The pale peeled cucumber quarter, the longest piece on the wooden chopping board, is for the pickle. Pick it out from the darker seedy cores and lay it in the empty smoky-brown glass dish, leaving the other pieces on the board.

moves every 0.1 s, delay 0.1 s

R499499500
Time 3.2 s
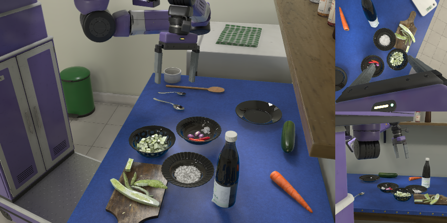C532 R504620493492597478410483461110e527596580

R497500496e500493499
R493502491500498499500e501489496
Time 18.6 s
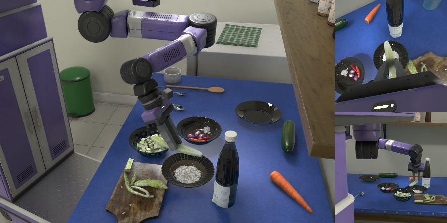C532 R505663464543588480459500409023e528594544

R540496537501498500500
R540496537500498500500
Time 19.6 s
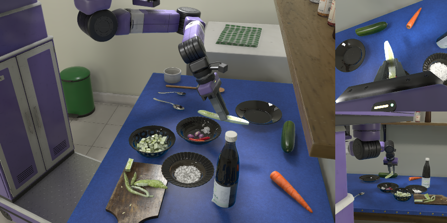C532 R549661505545588484467500406023e518603601

R539502537500498499500
R539504536500498499500
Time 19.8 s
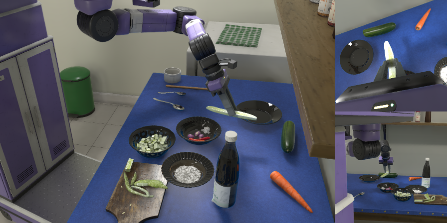C532 R560662515545588485469499405023e515604608

R539505536500498500500
R539506536500498500500
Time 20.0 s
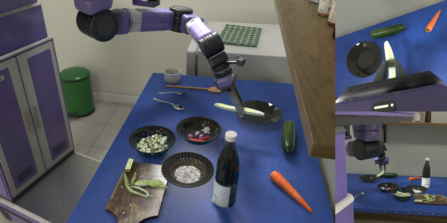C532 R569664523545588485470499404023e511604613

R539509536500498499500
R538513535500498499500
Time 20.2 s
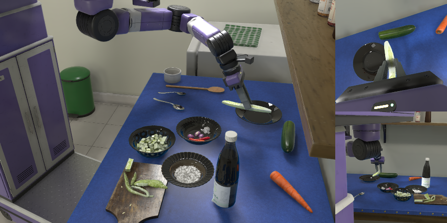C532 R576665529545588486471499404023e509604616

R535516533
R528520527
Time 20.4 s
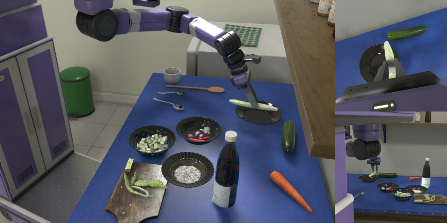C532 R584668537546588486473499404023e507605618

R521523519
R512522511
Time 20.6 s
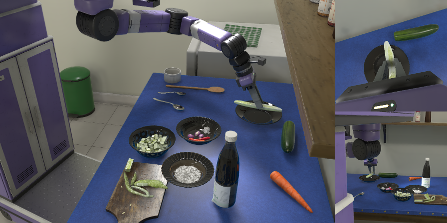C532 R592674544545588486473499404023e506608618

R505518505
R502512502
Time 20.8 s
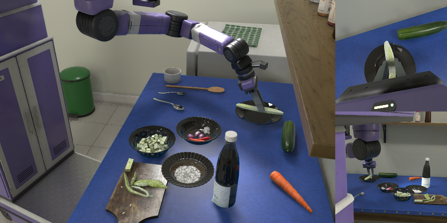C532 R594679546546588486473499404023e506611618

R500508500
R499503499
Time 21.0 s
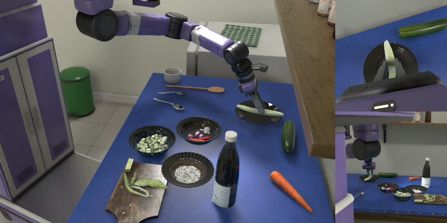C532 R595682547546588487473499404023e505612617

hold
hold
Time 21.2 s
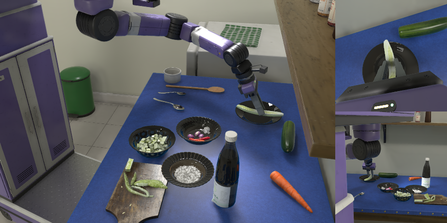C532 R595682546546588487473499404023e505613617

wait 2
R499498499
R499498498
hold
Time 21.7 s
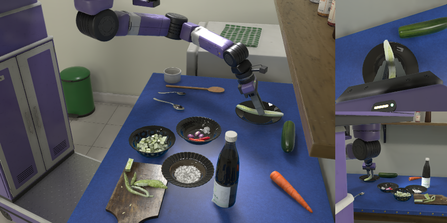C532 R595682546546588487473499404023e505613617

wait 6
R499499500500500500525
hold
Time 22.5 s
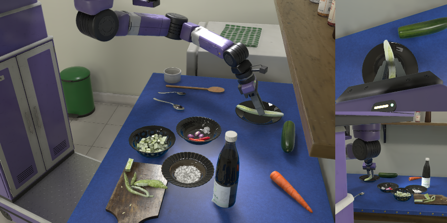C532 R595682546546588487473499404023e506613617

hold
hold
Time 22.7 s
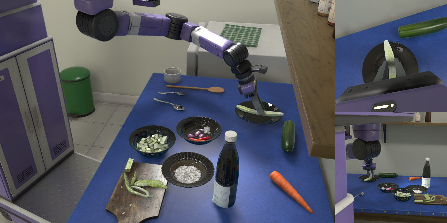C532 R595682546546588487473499404033e505613617

R499498499
hold
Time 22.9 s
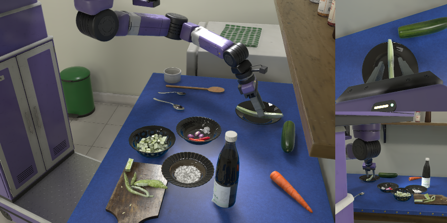C532 R595682546546588487473499404048e505613617

R499497499
R498492500
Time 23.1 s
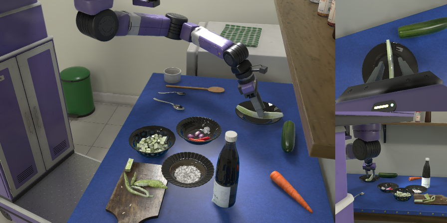C532 R595682546546588487473499404048e505613617

R496485501
R494478502
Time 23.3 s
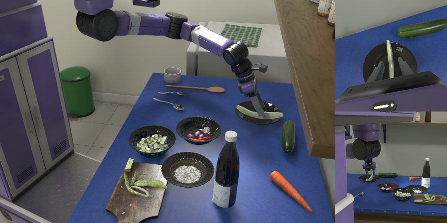C532 R594680546546588487473499404048e505613617

R491472502500500500540
R487466502500500500540e496477511
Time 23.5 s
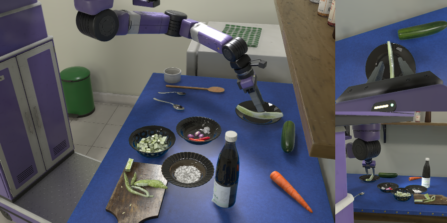C532 R593677547546588487473499404048e505610619

R484464503500500501540e495479511
R484466504500500501539e492497509
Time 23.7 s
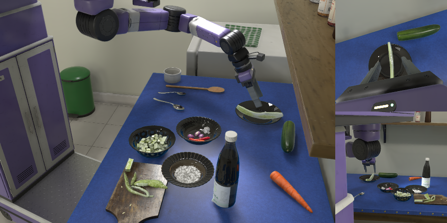C532 R590668547546588487473499404082e504606621

R485471503e493501507
R488478503e495496506
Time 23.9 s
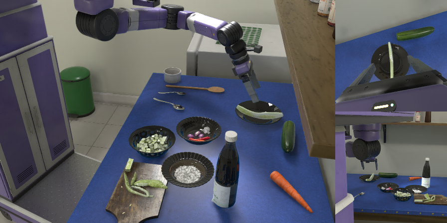C532 R587661548545588486473499404110e502604623

R492485502
R496492500
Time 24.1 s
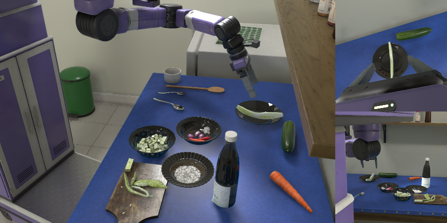C532 R584657549546588487473499404110e501604625

hold
hold
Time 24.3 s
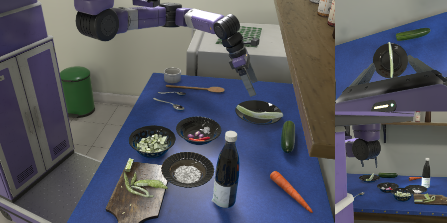C532 R584656549545588486473499404110e501603625

hold
hold
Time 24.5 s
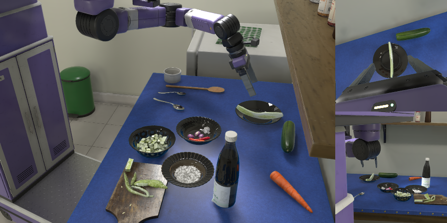C532 R584656549545588486473499404110e501603625

hold
hold
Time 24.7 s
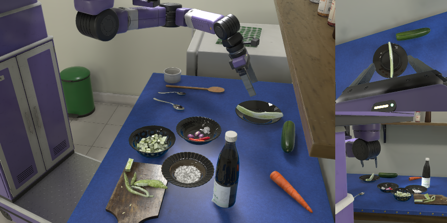C532 R584656549545588486473499404110e501603625

hold
hold
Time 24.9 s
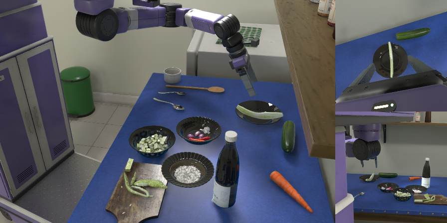C532 R584656549545588487473499404110e501603625

done
